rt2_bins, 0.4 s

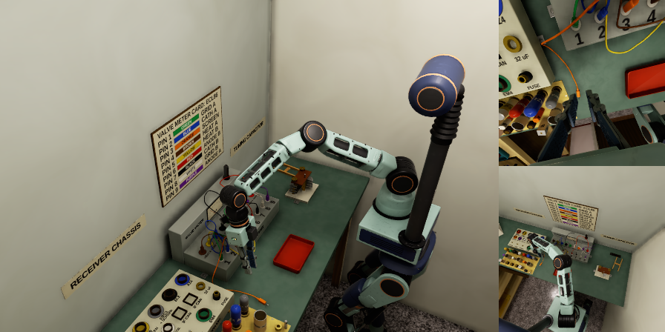R 351 486 133, -22 0 -98, 11 -99 -2, 23. Base. Camera -212 1305 1226, 47 -68 -56, -83 -56 0

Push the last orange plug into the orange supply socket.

0 126 137 101 122 182 114 213 128 128 128
